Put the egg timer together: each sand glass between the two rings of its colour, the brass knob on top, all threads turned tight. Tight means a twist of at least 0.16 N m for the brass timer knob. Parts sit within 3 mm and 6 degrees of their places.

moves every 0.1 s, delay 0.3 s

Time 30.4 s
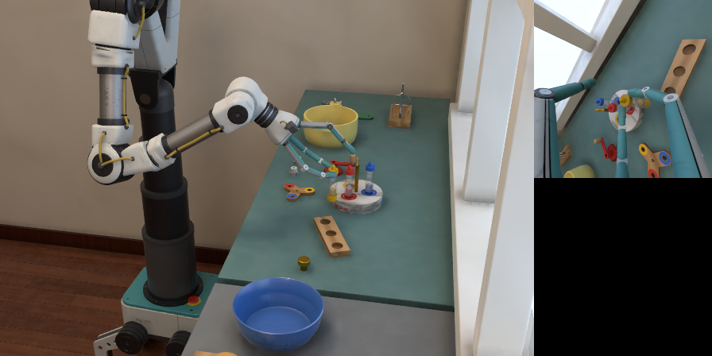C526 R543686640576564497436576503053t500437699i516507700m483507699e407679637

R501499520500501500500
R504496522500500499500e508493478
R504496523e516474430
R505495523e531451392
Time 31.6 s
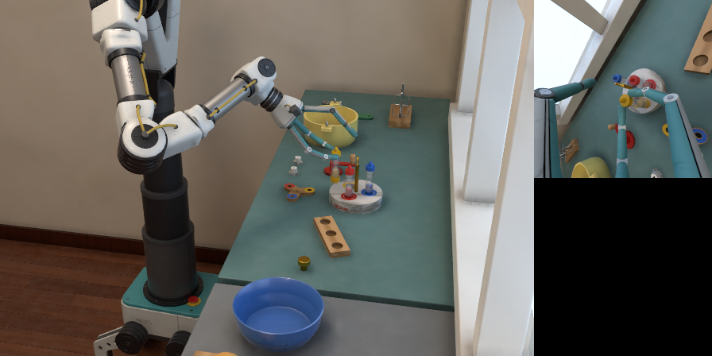C526 R546685663577564495437577504053t500437699i516507700m483507699e434649597

R522499514500501501500e536479506
R527499511500501501500e527492510
R526499506e517498509
R517499502e508498504
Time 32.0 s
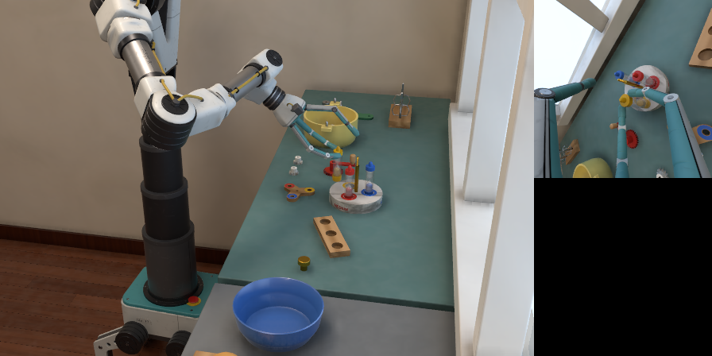C526 R549686666577564494436577505053t500437699i516507700m483507699e451632592

R508498500500501500500
hold
hold
R499499502
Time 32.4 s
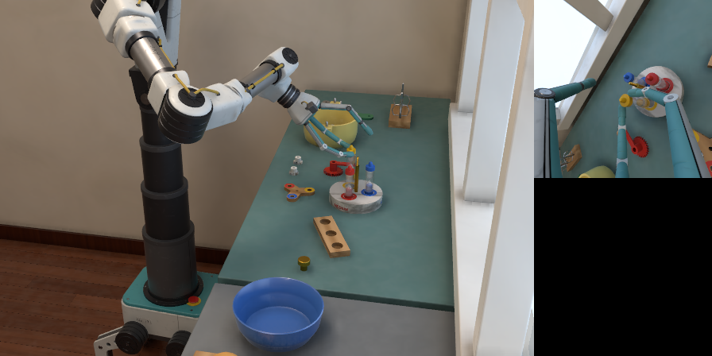C526 R557686668576565493436576506053t500437699i516507700m483507699e459630595

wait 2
R499501501
R499503501
R499507500
R499509501
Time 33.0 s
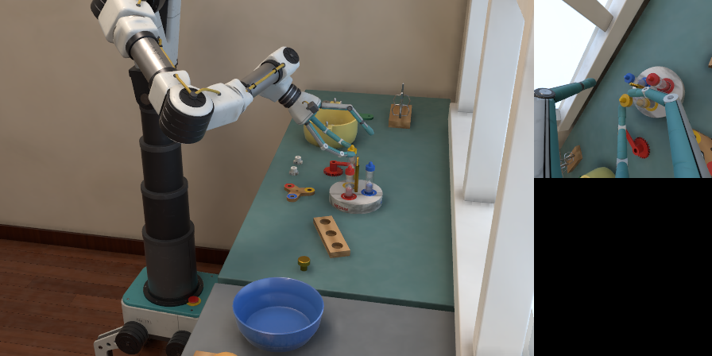C526 R557686668576565493436576507053t500437699i516507700m483507699e459630595

R499510502e505490498
R499510502e513478497
R500509502e520467497
R499510501e522464498
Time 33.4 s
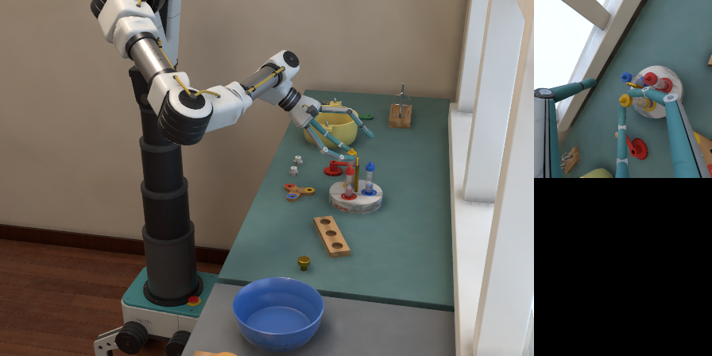C526 R557689668576565493436576507053t500437699i516507700m483507699e459631595

R499508500e521466500
R499507500e517473501
Re510483501
hold
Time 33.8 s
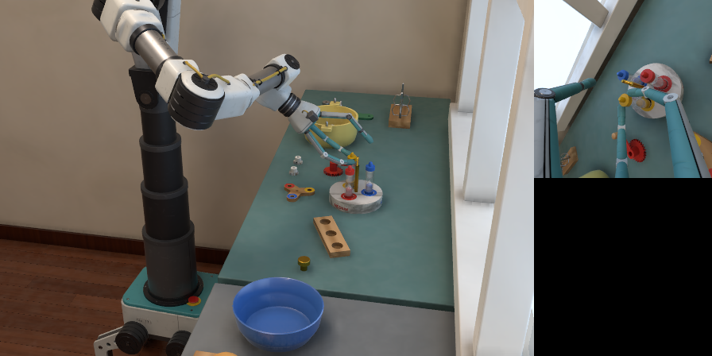C526 R557692668577564493436577507052t500437699i516505699m484505699e465622595

R499500501
hold
hold
R499496501
